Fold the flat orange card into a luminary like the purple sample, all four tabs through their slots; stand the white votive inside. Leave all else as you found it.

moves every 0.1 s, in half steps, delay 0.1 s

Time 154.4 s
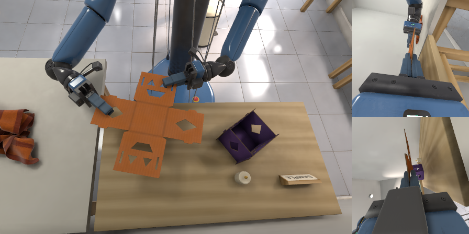C567 R463637310578500437500600500006e459598403 L503637337407498462499600497006e587599423

hold
hold
L500488500516500496500
L500478500531500495500
L501474498537500495500
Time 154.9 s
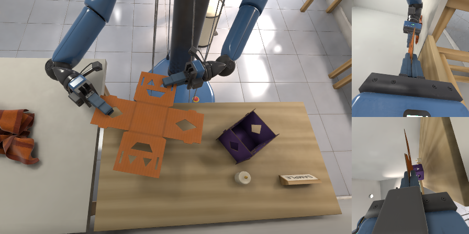C567 R463637310577500437500600500005e459598403 L503636337407501462500600502006e587598424

L499476496537500495500
L498476493537500495500
L498476493537500495500
L499476491540500493500
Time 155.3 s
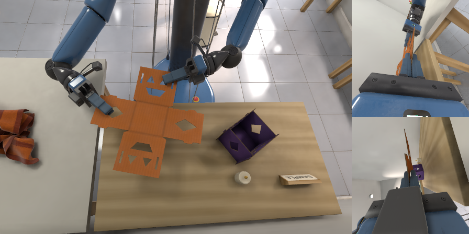C567 R463637310577500437500600500005e459598403 L503631336408516465505596529006e588598427

L497478489540500493500
L498480487537500495500
L496480486537500495500
L496482484540500493500
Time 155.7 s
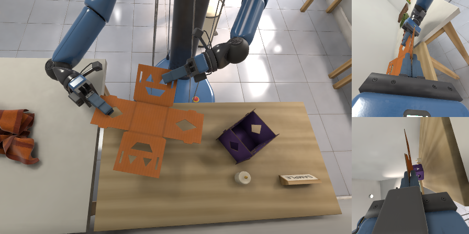C567 R463637310577500437500600500005e459598403 L502626334409529471509583555006e586598424

L496484484540500493500
L495484482538500493500
L495486482538500493500
L495488482540500493500
